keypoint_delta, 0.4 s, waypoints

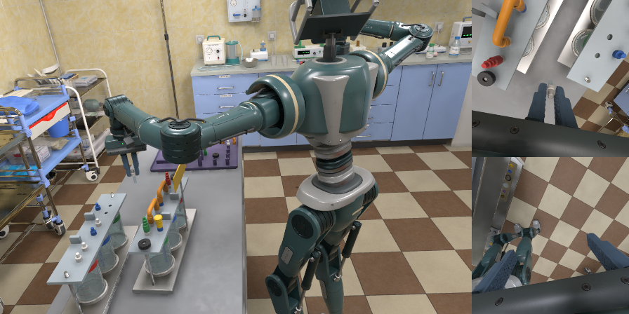R 409 392 1498, 0 100 0, 78 0 63, 110. L -346 515 930, 1 100 1, -98 1 -22, 14. Base. Camera 731, -3 46 89, 100 5 0

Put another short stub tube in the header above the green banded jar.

R500500500 L446505400503500499494501499
